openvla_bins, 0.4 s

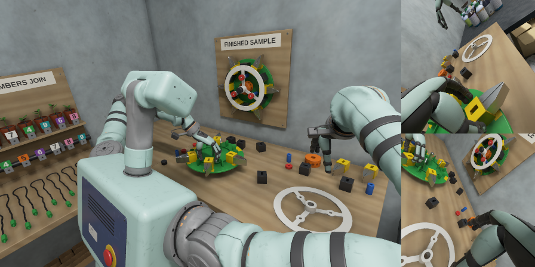R 320 67 561, 11 90 41, 14 -42 90, 81, tips 13 -10 103, 18 89 104, 3 90 105. L 31 97 820, 11 92 37, -97 1 26, 44, tips 13 -11 105, 20 -67 105, 5 -67 106. Base. Camera 1363, -11 -91 -41

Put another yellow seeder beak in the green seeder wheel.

128 128 128 128 128 128 255 128 128 128 128 128 128 128 128 128 99 94 148 127 114 122 255 128 143 127 128 115 127 128 112 127 128 128 128
